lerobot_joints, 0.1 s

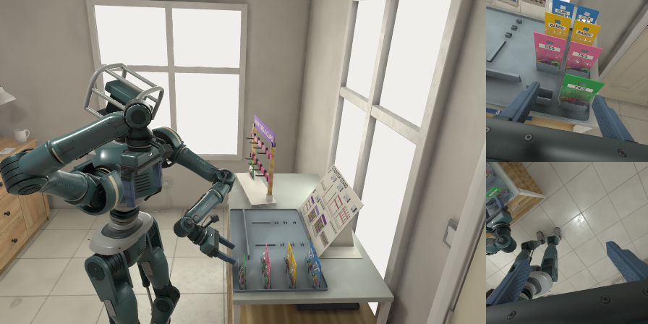R joints 166 57 -129 97 -50 114 -145, 333 -338 509, 1 0 -100, 0 -100 0, 110. L joints 70 -1 -102 96 21 -111 -63, 464 -21 124, 76 32 -57, 38 -92 -1, 78. Torso joints 491. Base. Camera 815 -1016 933, -28 88 -38, 95 32 3
{"right_j1.pos": 166.2, "right_j2.pos": 56.9, "right_j3.pos": -128.5, "right_j4.pos": 97.2, "right_j5.pos": -50.1, "right_j6.pos": 114.5, "right_j7.pos": -144.6, "right_grip.pos": 100, "left_j1.pos": 70.1, "left_j2.pos": -0.6, "left_j3.pos": -102.1, "left_j4.pos": 95.8, "left_j5.pos": 21.0, "left_j6.pos": -110.7, "left_j7.pos": -62.8, "left_grip.pos": 71, "t1.pos": 490.8, "forward.pos": 0.0, "left.pos": 0.0, "turn_left.pos": 0.0}

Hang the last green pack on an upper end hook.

{"right_j1.pos": 166.2, "right_j2.pos": 56.8, "right_j3.pos": -128.5, "right_j4.pos": 97.2, "right_j5.pos": -50.0, "right_j6.pos": 114.5, "right_j7.pos": -144.6, "right_grip.pos": 100, "left_j1.pos": 69.9, "left_j2.pos": -3.8, "left_j3.pos": -102.0, "left_j4.pos": 91.4, "left_j5.pos": 20.6, "left_j6.pos": -108.8, "left_j7.pos": -63.7, "left_grip.pos": 71, "t1.pos": 490.8, "forward.pos": 0.1, "left.pos": 0.0, "turn_left.pos": 0.0}
